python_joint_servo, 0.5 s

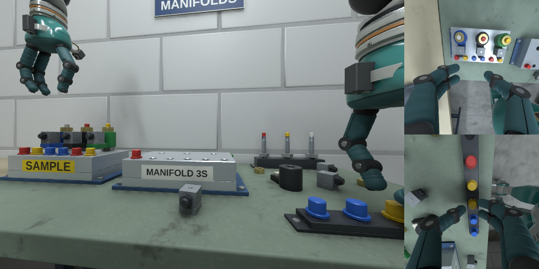R joints 104 79 -55 138 106 -95 -95, 352 -187 50, 0 0 -100, -100 0 0, 21, tips 0 -19 145, 12 19 147, -12 19 147. L joints 135 97 -78 93 -69 112 -60, 463 397 218, 1 -1 -100, 0 -100 1, 44, tips 0 32 146, 12 -30 147, -12 -30 147. Torso joints 370. Base. Head 6 0. Camera 183 9 104, 99 10 0, 10 -99 0
right.servo_j([1.814, 1.386, -0.960, 2.411, 1.845, -1.651, -1.658])
right.gripper.move(0.021)
right.move_thumb(0.000, -0.019, 0.145)
right.move_index(0.012, 0.019, 0.147)
right.move_middle(-0.012, 0.019, 0.147)
left.servo_j([2.361, 1.685, -1.370, 1.625, -1.206, 1.956, -1.044])
left.gripper.move(0.044)
left.move_thumb(0.000, 0.032, 0.146)
left.move_index(0.012, -0.030, 0.147)
left.move_middle(-0.012, -0.030, 0.147)
torso.move(0.370)
base.move(0.000, 0.000, 0.000)
head.move(0.103, 0.002)

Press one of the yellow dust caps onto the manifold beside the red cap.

right.servo_j([1.776, 1.376, -0.979, 2.425, 1.792, -1.629, -1.653])
right.gripper.move(0.002)
right.move_thumb(0.000, -0.009, 0.146)
right.move_index(0.012, 0.010, 0.147)
right.move_middle(-0.012, 0.008, 0.147)
left.gripper.move(0.045)
head.move(0.103, 0.000)
